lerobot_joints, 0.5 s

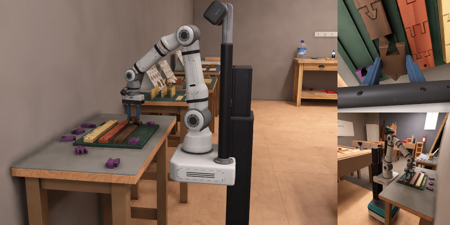R joints 15 2 127 0 51 -93, 412 -98 70, 0 0 -100, 98 -22 0, 43. Torso joints 388. Base. Camera -129 1768 505, 18 -96 -21, -98 -18 0
{"j1.pos": 15.4, "j2.pos": 2.3, "j3.pos": 126.5, "j4.pos": -0.1, "j5.pos": 51.1, "j6.pos": -92.5, "grip.pos": 39, "t1.pos": 387.7, "forward.pos": 0.0, "left.pos": 0.0, "turn_left.pos": 0.0}

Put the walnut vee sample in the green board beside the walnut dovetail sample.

{"j1.pos": 14.3, "j2.pos": 1.7, "j3.pos": 129.2, "j4.pos": 0.2, "j5.pos": 49.3, "j6.pos": -105.2, "grip.pos": 31, "t1.pos": 387.7, "forward.pos": 0.0, "left.pos": 0.0, "turn_left.pos": 0.0}
